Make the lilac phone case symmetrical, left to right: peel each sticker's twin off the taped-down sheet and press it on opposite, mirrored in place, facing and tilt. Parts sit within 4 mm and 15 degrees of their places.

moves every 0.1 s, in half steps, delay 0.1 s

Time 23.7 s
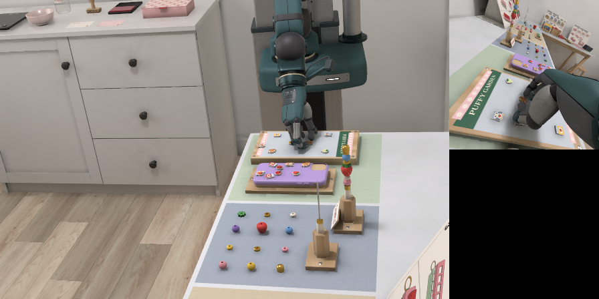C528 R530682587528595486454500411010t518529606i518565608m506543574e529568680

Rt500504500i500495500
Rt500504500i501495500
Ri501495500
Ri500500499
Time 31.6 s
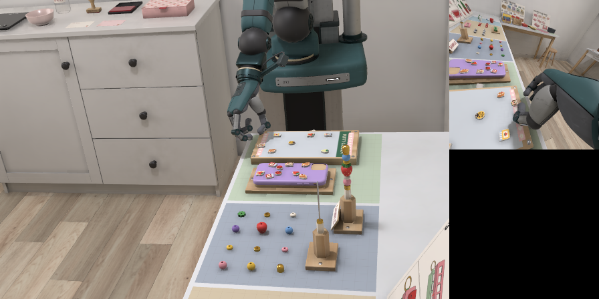C528 R499677592529590468425500434010t517529606i518565608m507543574e523566687

R499500502
hold
R501502498
R506506491498500499500
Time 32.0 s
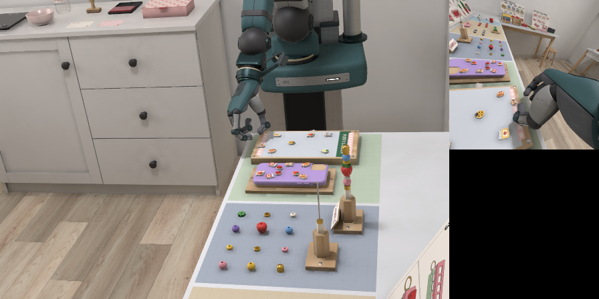C528 R500677592529590467425500434010t517529606i518565608m507543574e523566687

R510512485497500497500
R510518485
R508522490
R503522497498500499500
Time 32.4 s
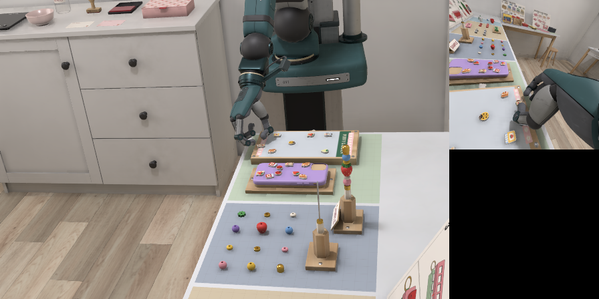C528 R501681589530589466425500434010t517529606i518565608m507543574e523568682

R501516498
R500508500
hold
Rt500504501i500495501
hold
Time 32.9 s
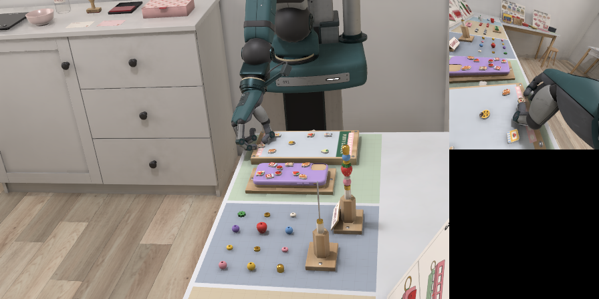C528 R502682589530589466425500434010t517529606i518565607m507543574e522568681

Ri500495500
Rt500499500i500499500
Rt500501498i501498498m500500499
Rt500502498i501496498m500500497
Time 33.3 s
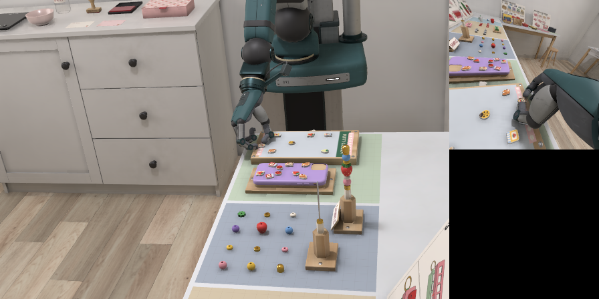C528 R501682589530589465425500434007t518531606i518561608m507543574e522568681

hold
Rt500503499m500500497
Rm500500497
hold
Rm500500497
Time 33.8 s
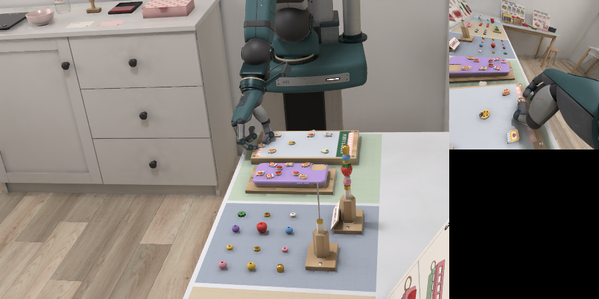C528 R502682589530589465425500434006t518531606i518561608m507544569e522568681

R500502500
R500496500m500500497
R500490500502498501500
R500488500502494505500t500502499m500501498
R501490498504488510500t500501499i500497499m500501500
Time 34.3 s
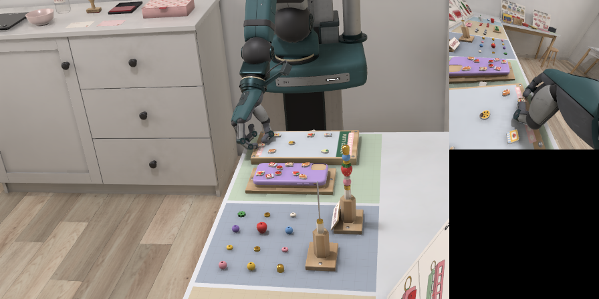C528 R502681589530589466425500434006t518531606i518561608m507544565e523568682

R502492496507482516500m500500502
R504492495508478518500
R504492495510476519500
R505492493509474521500
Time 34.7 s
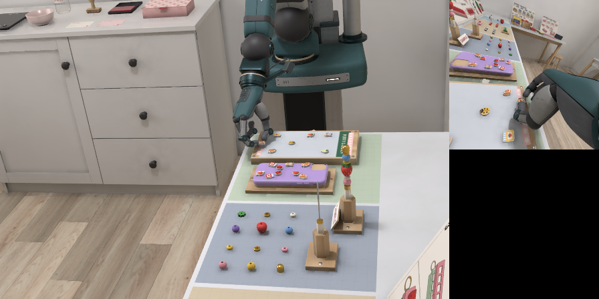C528 R502680589523594474435495424006t518531606i518561608m507544567e523567683

R507494494511472522500
R507496494510470523500
R507498494510470523500
R507498494509472521500
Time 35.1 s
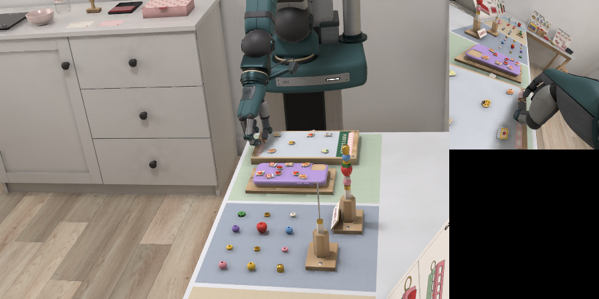C528 R502679588511598485453492412006t518531606i518561608m507544567e524567683

R507496494509472521500
R507498494509470521500
R507498494508470523500
R507498492508470523500
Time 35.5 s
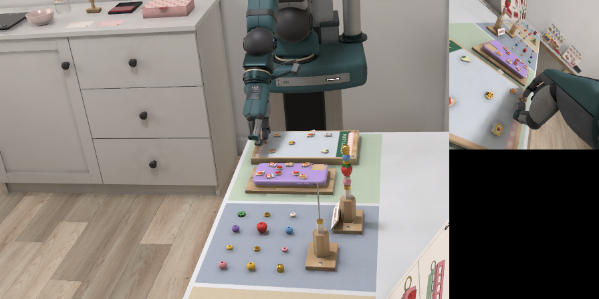C528 R503678587498600492474492404006t518531606i518561608m507544567e524568682

R507498494509470521500
R507500494509470521500
R507500494509468521500
R509500495508468523500
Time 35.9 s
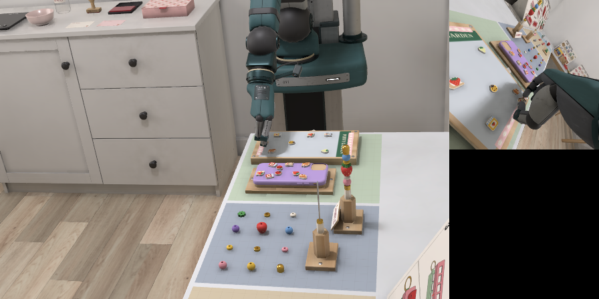C528 R504678586483599496497496400006t518531606i518561608m507544567e525568681

R509500495507468520500
R509500495507470520500
R507500494507470520500
R507502494509468521500
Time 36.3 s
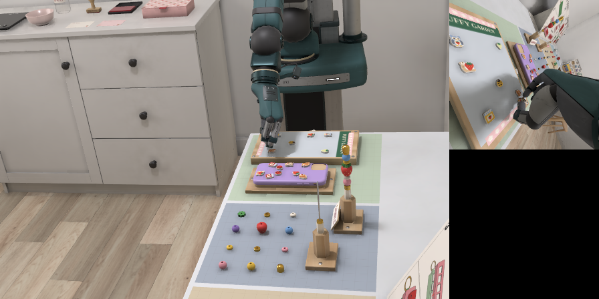C528 R505678585469595496520503402006t518531606i518561608m507544567e525568680

R509502495507468520500
R509502495507468520500
R508502497505472519500
R506502496505476515500
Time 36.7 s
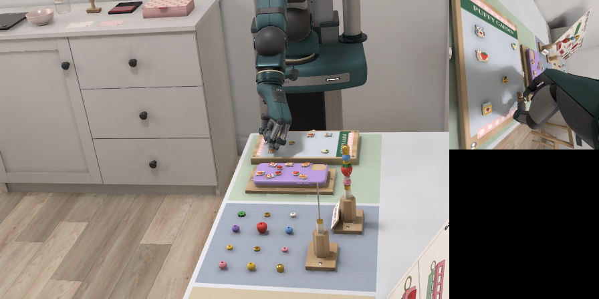C528 R506678584456589492540512409006t518531606i518561608m507544567e526569678

R506502496504480512500
R506504496504484510500
R506508496501490507500
R503512497501494503500t499501499i500498499m500500501
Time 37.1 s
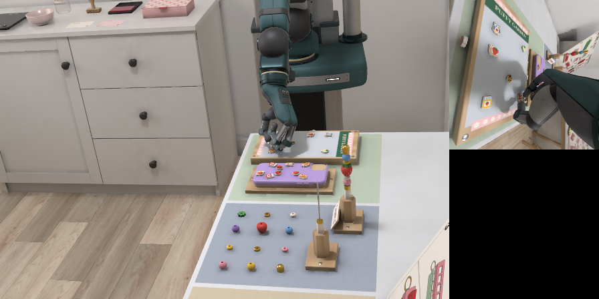C528 R507679583449586488551519416006t518531606i518561608m507544567e526569677

R503508499t499500500i500499500
R502506501500500500500t501499500i500501500m500500499
Rt501497500i499503500m500500499
hold
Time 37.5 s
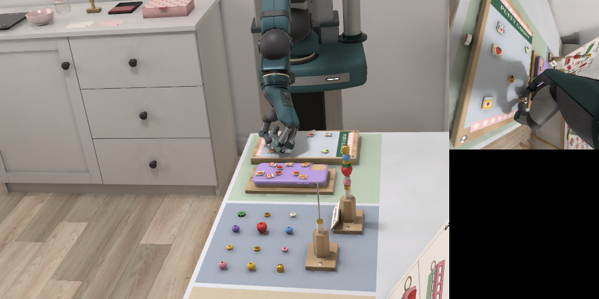C528 R507680583449585487552519417008t517530607i518561608m507544567e526570677

hold
hold
Rt501500500i500501500
Rt500501500m500500503
